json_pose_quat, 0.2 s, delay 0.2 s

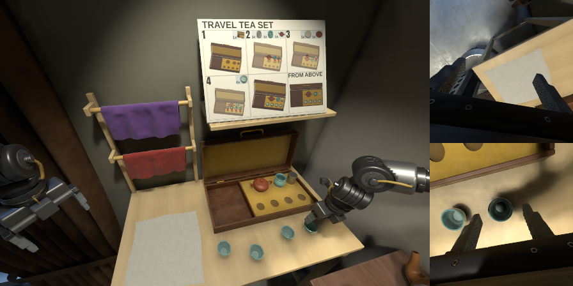R 363 -486 84, 18 0 -98, -2 -100 0, 66. L 447 317 262, 0 0 -100, 75 -66 0, 110. Base. Head -14 35. Camera 135 -22 681, 79 -20 -58, -25 -97 0
{"right": {"position": [0.363, -0.486, 0.084], "rotation": [0.000, 0.996, -0.012, 0.091], "gripper": 0.066}, "left": {"position": [0.447, 0.317, 0.262], "rotation": [0.001, -0.911, -0.413, 0.000], "gripper": 0.110}, "base": [0.000, 0.000, 0.000], "head": [-0.249, 0.619]}

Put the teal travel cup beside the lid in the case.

{"right": {"position": [0.359, -0.483, 0.048], "rotation": [-0.001, 0.996, -0.012, 0.087]}, "left": {"position": [0.448, 0.317, 0.262], "rotation": [0.002, -0.911, -0.413, -0.001]}}
